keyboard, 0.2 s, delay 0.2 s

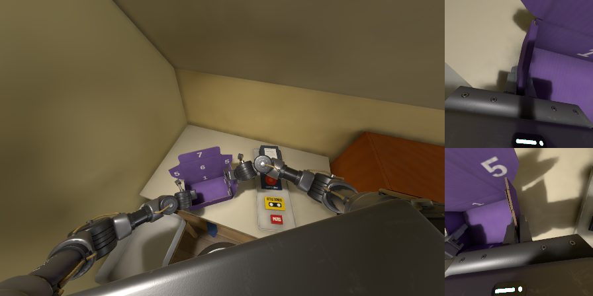R 58 753 398, -23 91 35, 95 14 27, 6. L -204 853 334, -13 87 47, 96 -1 28, 10. Base. Camera 875, 0 78 63, 100 0 0

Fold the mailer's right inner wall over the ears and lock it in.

R> d41 f4 w12 k4 q1 j6 z52 L> x2
